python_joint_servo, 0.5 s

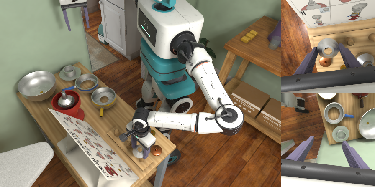R joints 136 56 -121 105 -64 93 133, 420 -300 370, 0 0 -100, 100 -2 0, 90. L joints 23 83 -45 122 -108 75 -120, 322 384 94, 0 0 -100, 37 -93 0, 67. Torso joints 393. Base. Camera 512 805 1001, -27 -61 -74, -93 37 3
right.servo_j([2.380, 0.974, -2.117, 1.826, -1.122, 1.618, 2.328])
right.gripper.move(0.090)
left.servo_j([0.396, 1.449, -0.783, 2.130, -1.883, 1.310, -2.095])
left.gripper.move(0.067)
torso.move(0.393)
base.move(0.000, 0.000, 0.000)

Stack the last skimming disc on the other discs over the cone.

left.servo_j([0.673, 1.053, -0.769, 2.068, -1.932, 1.733, -1.924])
left.gripper.move(0.057)
base.move(0.000, 0.000, 0.001)
